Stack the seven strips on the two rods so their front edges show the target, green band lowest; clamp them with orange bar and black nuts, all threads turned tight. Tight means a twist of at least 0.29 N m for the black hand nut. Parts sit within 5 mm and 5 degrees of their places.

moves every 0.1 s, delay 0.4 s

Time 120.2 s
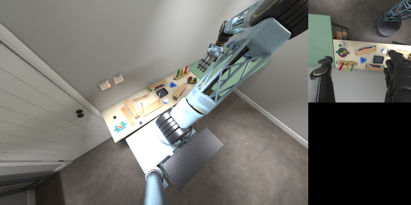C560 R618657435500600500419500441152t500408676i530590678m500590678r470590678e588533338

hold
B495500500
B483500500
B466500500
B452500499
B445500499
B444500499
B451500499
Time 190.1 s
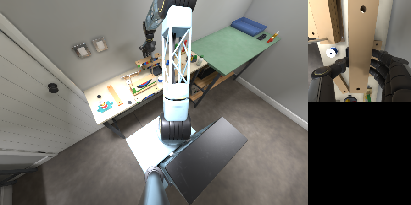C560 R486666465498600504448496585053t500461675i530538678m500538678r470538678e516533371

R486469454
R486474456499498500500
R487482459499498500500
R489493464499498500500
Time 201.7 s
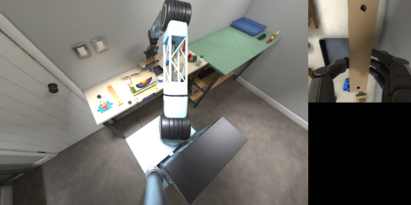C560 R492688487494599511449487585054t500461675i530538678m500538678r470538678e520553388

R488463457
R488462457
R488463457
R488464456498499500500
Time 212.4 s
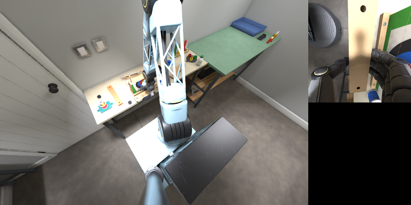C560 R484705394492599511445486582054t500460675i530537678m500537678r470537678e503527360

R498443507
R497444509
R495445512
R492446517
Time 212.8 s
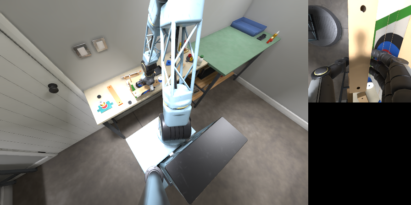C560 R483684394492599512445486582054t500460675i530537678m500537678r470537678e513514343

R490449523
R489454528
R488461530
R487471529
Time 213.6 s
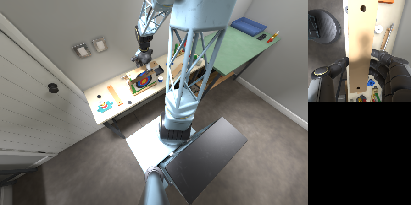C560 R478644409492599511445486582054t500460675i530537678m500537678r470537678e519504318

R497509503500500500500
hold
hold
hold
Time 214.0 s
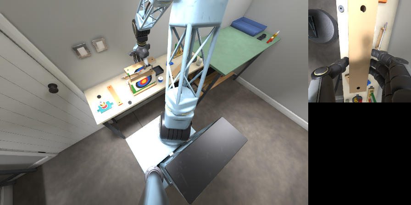C560 R473644418492599511444486582054t500460675i530537678m500537678r470537678e519507325

hold
R501503500
R501507500500499501500
R501510499
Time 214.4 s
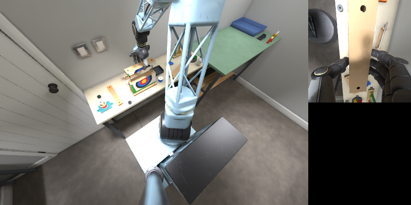C560 R473646419492599511444486582054t500460675i530537678m500537678r470537678e519507328

R500510499
R500509499
R500508500
hold
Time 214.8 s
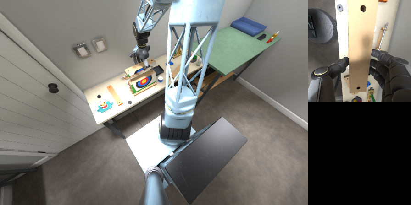C560 R473647419491599511444486581054t500460675i530537678m500537678r470537678e519508329

hold
hold
R500511500
R500520500
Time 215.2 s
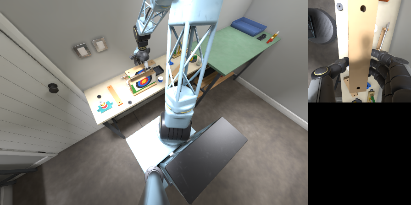C560 R473651419491599511443486581054t500460675i530537678m500537678r470537678e519509331

R500519500
hold
hold
hold
hold
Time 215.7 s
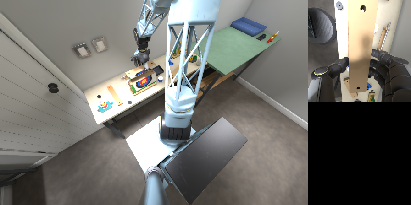C560 R473655419491599511443486581054t500460675i530537678m500537678r470537678e519510335

hold
R500505500
R500511500
R500521500
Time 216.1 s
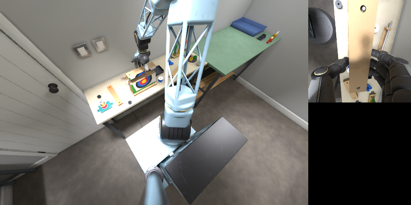C560 R473657419491599511444486581054t500460675i530537678m500537678r470537678e519510336

R500526500
R500526499
R500520500
R500514500
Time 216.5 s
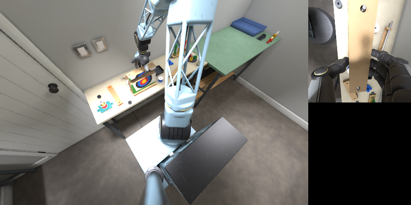C560 R473659419491599511443486581054t500460675i530537678m500537678r470537678e519511337

R500509500
R500505500
hold
hold
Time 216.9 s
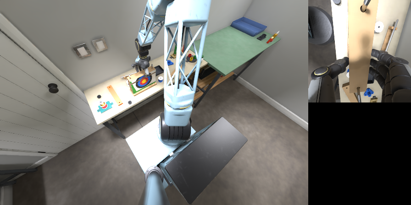C560 R473669419491599511443486581054t500460675i530537678m500537678r470537678e517514344

Rt500521495i500488498m500489498r500489498
R500499500t500507499i500496500m500496500r500496500
Rt500499500i500501500m500501500r500501500
hold
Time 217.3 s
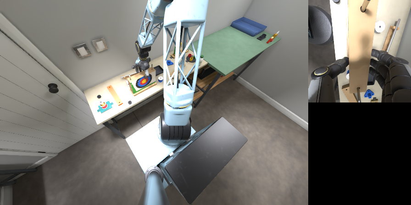C560 R473671419491599511443486581054t500460675i530537678m500537678r470537678e517515345

Ri500501500m500501500r500501500
Rt500500499i500501500m500501500r500501500
Rt500498500i500503500m500503500r500503500
Rt500493500i500508500m500507500r500507500
Ri500506500
Rt500495500m500504500
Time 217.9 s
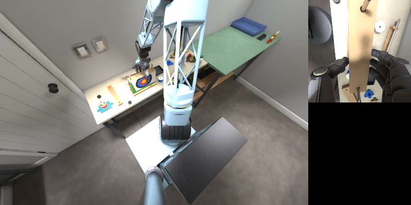C560 R473671419491599511443486581058t500458676i530539679m500539678r470539678e517515345

Rt500499500i500500499m500501500r500501500
R501495500
R502489501
R510482505500499499500i500501500
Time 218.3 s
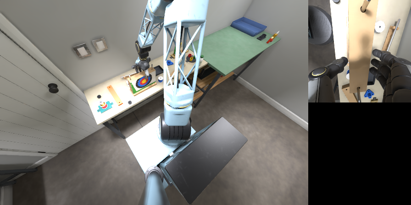C560 R473671419491599511443486581069t500453676i530545679m500545678r470545678e517515345

R522478511500498499500
R535479520499497499500
R546485525499496499500e526502503
R551493528498495498500
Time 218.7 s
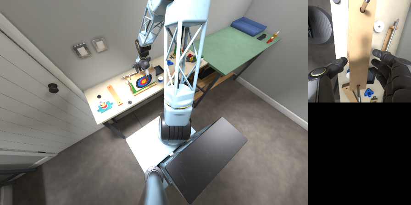C560 R474668419491599511443486581070t500452676i530545678m500545678r470546678e517514344

R553500529499494498500
R552505530499494498500
R551510531499494498500
R551515530498494498500
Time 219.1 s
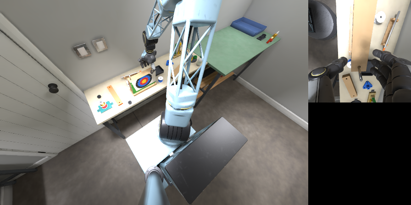C560 R488661427492599510439487579070t500452676i530545678m500545678r470546678e524513342

R549520530499494498500
R548522528499494498500
R548523528499495498500
R547524528499495498500
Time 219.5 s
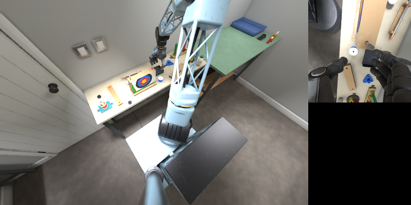C560 R509663439493600507433491573070t500452676i530545678m500545678r470546678e534518349

R547525528500496498500e526527525
R547526527500496498500
R547526526500496499500
R545529525500497499500
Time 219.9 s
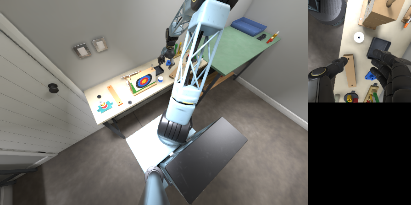C560 R529672450495600504427494568070t500452676i530545678m500545678r470546678e544527360

R543532525500497499500
R537533520500497499500
R528533515500498499500
R516527509
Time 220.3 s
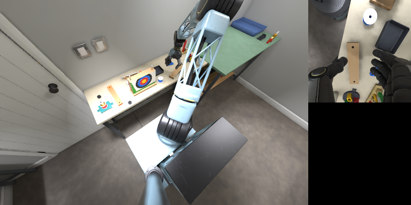C560 R547683461496600502423496563070t500452676i530545678m500545678r470546678e554539370

R506519504
R501510501
hold
R500501500
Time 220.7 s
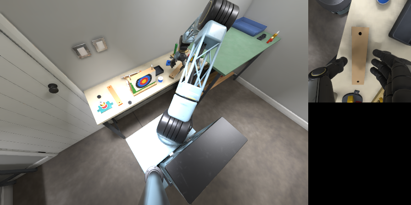C560 R561696469497600501421497561070t500452676i530545678m500545678r470546678e562552378

hold
hold
R500500500
R502502503
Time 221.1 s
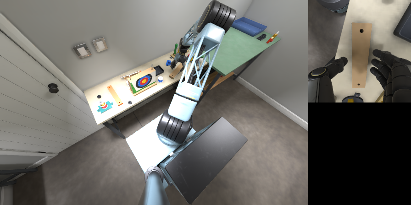C560 R562700469497600502421497561070t500452676i530546678m500545678r470546678e563556381

R505505508
R509510515500499500500
R513515520
R512520517
R508521512t500502500i500498500m500498500r500498500
R503517505t500505500i500495500m500495500r500495500
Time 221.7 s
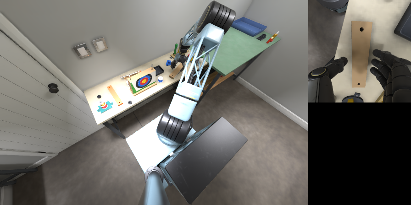C560 R563701471497600502421497561070t500452676i530546678m500545678r470546678e564557382

R500512502t500509500i500491500m500491500r500491500
R499506500t500510500i500495500m500495500r500495500
Rt500505500i500495500m500495500r500495500
Rt500500501i500499500m500499500r500499500
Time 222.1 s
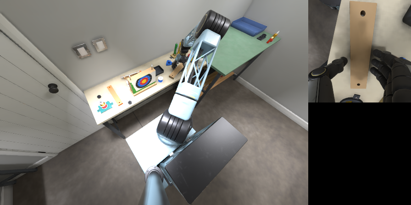C560 R567708477497600501420497560070t500452676i530545678m500545678r470545678e566566387

R500500499t500510498i500494499m500493499r500493499
Rt500523494i500488498m500487497r500488497
Rt500532489i500483496m500483496r500483496
Rt500530490
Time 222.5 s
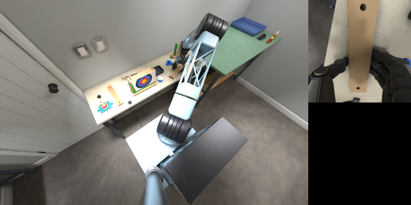C560 R567711478497600502420497560057t500459676i530539678m500539678r470539678e566568388

Rt500530491m500483497r500483497
Rt500529492i500484497r500484497
R499496500t500528492m500484497
R498490499t500527492i500485497
R493479495r500485497
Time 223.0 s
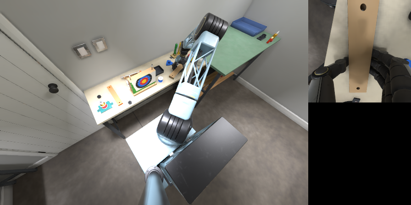C560 R567711478497600502420497560053t500461675i530538678m500538678r470538678e566568388

R486468488t500526493m500485497
R477459481500501500500
R471457475e486458476
R468457473e485458474
R467458472e483460473
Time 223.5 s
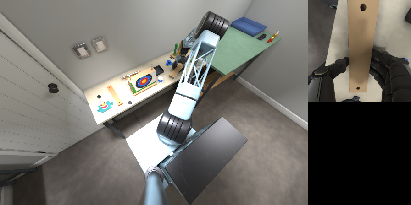C560 R566708477497600502420497560053t500461675i530538678m500538678r470538678e565565386

R465458472499501500500e481461472
R464459471
R465460470499501500500
R465461470
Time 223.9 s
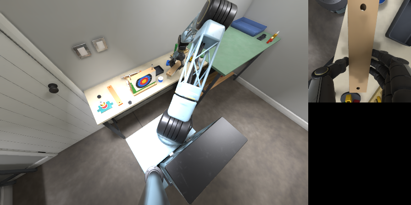C560 R556692468498600502421497561053t500461675i530538678m500538678r470538678e560549377

R463462471499501501500
R462462471499502501500
R462463471
R461463472499502500500
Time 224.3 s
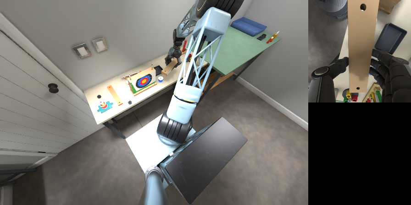C560 R542675457498600502421497562053t500461675i530538678m500538678r470538678e551534366

R458465472499503500500
R457467473499504500500
R454469474499504501500
R453472476499505501500
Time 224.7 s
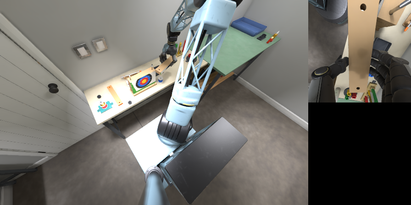C560 R527660445498600502423497563053t500461675i530538678m500538678r470538678e543521352

R449477478499507501500
R446482480499509500500e482492484
R445487480499509500500e484495489
R448494480500509501500
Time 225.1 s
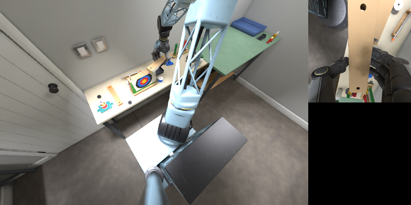C560 R510647434498600503426497567053t500461675i530538678m500538678r470538678e533513340

R454503482500509501500
R463513485499508501500
R475518491499506500500
R488517496
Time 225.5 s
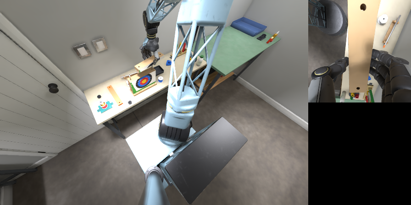C560 R490639426498600502434497575053t500461675i530538678m500538678r470538678e525509332

R497511498
R500505499500500501500
hold
hold
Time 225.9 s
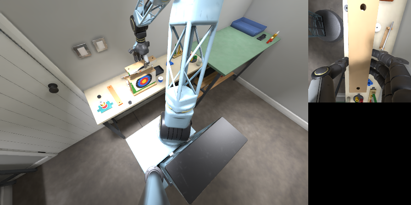C560 R474643420499600502442497582053t500461675i530538678m500538678r470538678e520509333

hold
R500503499
R500507499
R500510500
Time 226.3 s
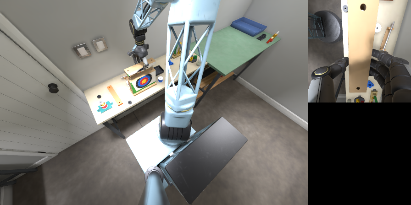C560 R473646419498600502443497582053t500461675i530538678m500538678r470538678e519510335

R500510500
R501509500
R501507500501500500500
R500504500
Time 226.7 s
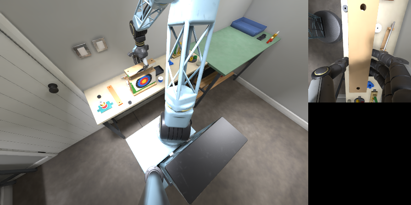C560 R473648419498600502443497582053t500461675i530538678m500538678r470538678e519510336

hold
hold
hold
R501511500
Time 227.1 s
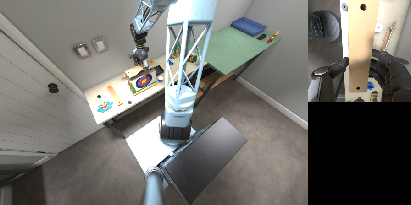C560 R473651419498600503443497582053t500461675i530538678m500538678r470538678e519511338

R500520500
R500518500
hold
R500499499
hold
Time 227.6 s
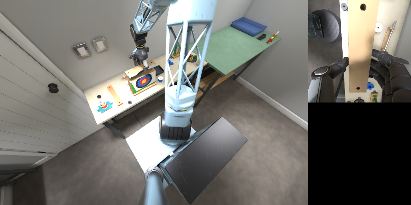C560 R473653419498600503443496582053t500461675i530538678m500538678r470538678e519512339

hold
hold
R500504500
R500510500
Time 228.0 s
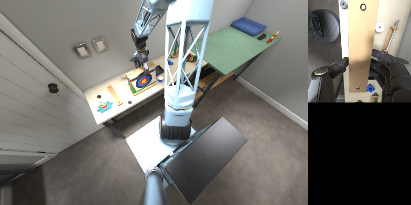C560 R473657419498600503443497582053t500461675i530538678m500538678r470538678e518513341

R500515500
R500515500
R500513499
R500509500
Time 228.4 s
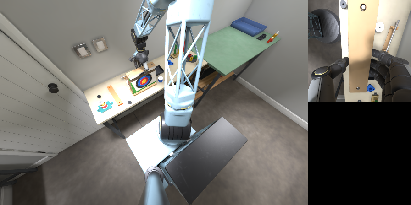C560 R473658419498600503443496582053t500461675i530538678m500538678r470538678e518513342

R501505500
hold
hold
hold
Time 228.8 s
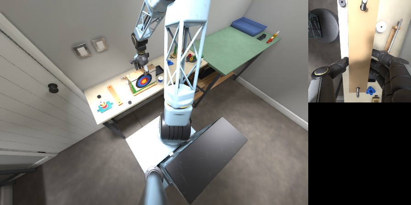C560 R473663419498600503443497582053t500461675i530538678m500538678r470538678e518515345

hold
hold
hold
hold
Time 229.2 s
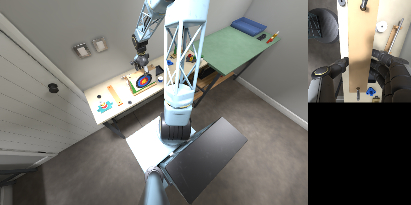C560 R473665419498600503443496582053t500461675i530538678m500538678r470538678e518515346

R500501500
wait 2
R500500500t500513498i500493499m500493499r500493499
Rt500500501i500499500m500499500r500499500
Rt500499500i500501500m500501500r500501500
hold
Rt500500499i500501500m500501500r500501500
Rt500500499i500501500m500501500r500501500
Rt500496500i500505500m500505500r500505500
Rt500493500i500507500m500508500r500507500
Rt500493500i500506500m500506500r500506500
Rt500496500i500503500
Rt500500501i500499500m500499500r500499500
R499496500t500505500i500496500m500495500r500495500
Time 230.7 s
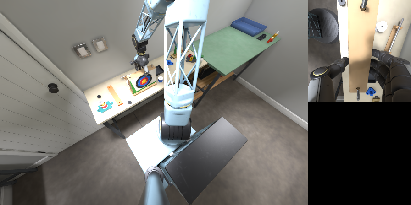C560 R473665419498600503443496582059t500458675i530540678m500540678r470540678e518515346

R499490499i500495500
R494481494500504500500t500505500i500495500m500495500r500495500
R487474486499509500500t500504500i500498500m500498500r500498500
R475472478499515500500t500512498i500494499m500493499r500493499
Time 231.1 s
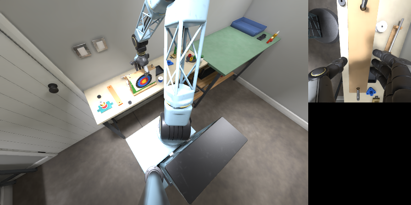C560 R473665419498600503443496582070t500452676i530545678m500546678r470546678e518515346

R465476470499520500500t500501500i500499500m500499500r500499500
R457485470499524500500t500508499i500495499m500495499r500495499e483493481
R451494474499525500500t500496501i500501500m500501500r500502500e481498492
R448503484499524500500m500501500e476505505
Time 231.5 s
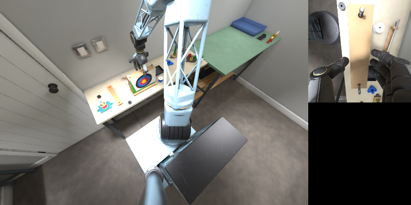C560 R471658417498600503448497585060t500457676i530541678m500541678r470540678e516513340

R445511491499522500500i500502501e471510515
R446518495499521500500e468514521
R447523497500521500500e465517522
R451528497500522500500
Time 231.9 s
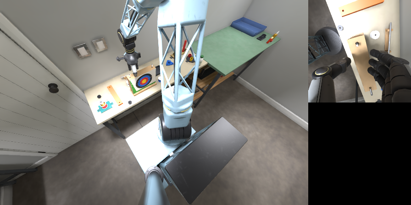C560 R455651406499600503476497597050t500463675i530537677m500537678r470537678e510510333

R452531496500524500500
R456535494501526500500
R458538493501527501500
R461540490501528501500
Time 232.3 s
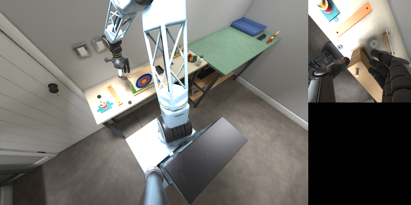C560 R434658403500600502507498600056t500459676i530539678m500538678r470539678e497515339

R463541490501528500500
R466543491501527500500
R468543491501525500500
R475540493501520500500e465526505
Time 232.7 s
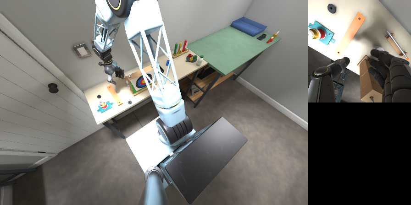C560 R416671401502600502540498591056t500459676i530539678m500539678r470539678e480523346

R482535495501515501500
R490526497501509501500
R496517499
R499509499
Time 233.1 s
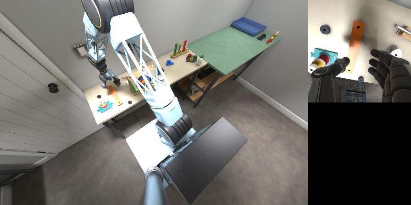C560 R402688397503600501571497570056t500459676i530539678m500539678r470539678e462534348

R500504500
R500501500500500500500
hold
hold
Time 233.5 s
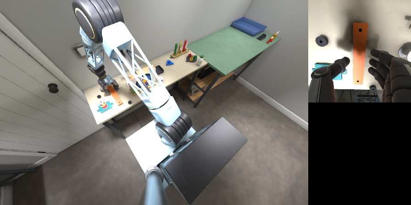C560 R396700396503600502581497559056t500459676i530539678m500539678r470539678e453542350

R503502497
R506505492
R510511486
R513515481
R511519484
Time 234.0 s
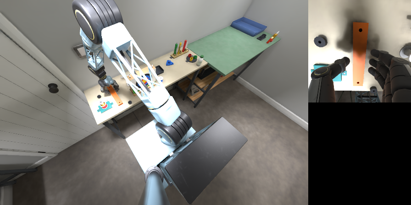C560 R396701396503600502581497559056t500459676i530539678m500539678r470539678e452542350

R508520490t500502500i500498500m500498500r500499500
R504518496t500505500i500494500m500495500r500495500
R502513499t500509500i500491500m500491500r500492500
Rt500505500i500495500m500495500r500490500
